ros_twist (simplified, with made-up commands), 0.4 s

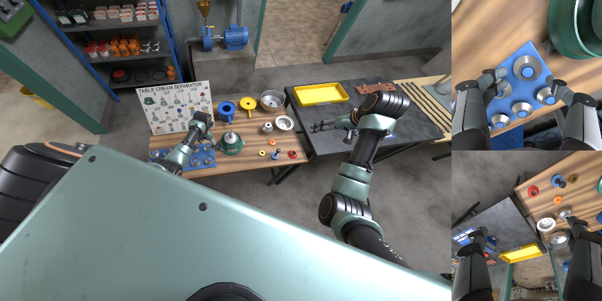R 608 -262 335, 27 3 -96, -9 100 0, 126, tips 0 -75 146, 12 74 147, -12 74 147. L 492 296 71, 0 2 -100, -16 -99 -2, 62, tips 0 40 145, 12 -39 146, -12 -39 146. Base. Camera 113 24 872, 42 17 -89, 37 -93 0

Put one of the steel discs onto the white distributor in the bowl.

right_twist: {linear: {x: 0.000, y: -0.001, z: 0.000}, angular: {x: 0.00, y: 0.00, z: 0.00}}
right_gripper: {position: 0.126}
right_thumb: {thumb_x: 0.000, thumb_y: 0.000, thumb_z: 0.000}
right_index: {index_x: 0.000, index_y: 0.000, index_z: 0.000}
right_middle: {middle_x: 0.000, middle_y: 0.000, middle_z: 0.000}
left_twist: {linear: {x: 0.000, y: -0.002, z: -0.012}, angular: {x: 0.00, y: 0.00, z: -0.01}}
left_gripper: {position: 0.062}
left_thumb: {thumb_x: 0.000, thumb_y: 0.000, thumb_z: 0.000}
left_index: {index_x: 0.000, index_y: 0.000, index_z: 0.000}
left_middle: {middle_x: 0.000, middle_y: 0.000, middle_z: 0.000}
cmd_vel: {linear: {x: 0.000, y: 0.000}, angular: {z: 0.000}}
